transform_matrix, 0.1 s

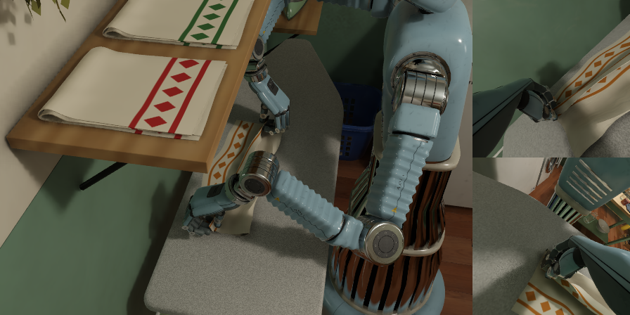R 414 17 916, 51 -6 -86, -86 9 -51, 0, tips 16 81 125, 25 97 127, 6 99 127, -11 95 122, -28 98 106. L 468 398 913, -21 3 -98, -97 11 21, 1, tips 17 -82 125, 25 -98 126, 6 -99 126, -11 -96 122, -28 -99 106. Camera 217 1100 1832, 19 -70 -69, -97 -22 -4
right matrix: -0.108 -0.856 0.506 0.414 -0.994 0.093 -0.055 0.017 0.000 -0.509 -0.861 0.916; gripper: 0.000; thumb: 0.016 0.081 0.125; index: 0.025 0.097 0.127; middle: 0.006 0.099 0.127; ring: -0.011 0.095 0.122; little: -0.028 0.098 0.106
left matrix: -0.110 -0.972 -0.207 0.468 -0.994 0.107 0.025 0.398 -0.002 0.209 -0.978 0.913; gripper: 0.001; thumb: 0.017 -0.082 0.125; index: 0.025 -0.098 0.126; middle: 0.006 -0.099 0.126; ring: -0.011 -0.096 0.122; little: -0.028 -0.099 0.106

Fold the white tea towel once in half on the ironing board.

right matrix: -0.109 -0.855 0.507 0.414 -0.994 0.093 -0.057 0.017 0.002 -0.510 -0.860 0.916; thumb: 0.017 0.085 0.124; index: 0.024 0.095 0.126; middle: 0.006 0.098 0.126; ring: -0.011 0.096 0.122
left matrix: -0.110 -0.972 -0.207 0.469 -0.994 0.107 0.026 0.399 -0.003 0.208 -0.978 0.914; gripper: 0.000; thumb: 0.017 -0.084 0.124; index: 0.024 -0.096 0.125; middle: 0.006 -0.098 0.126; ring: -0.011 -0.097 0.123
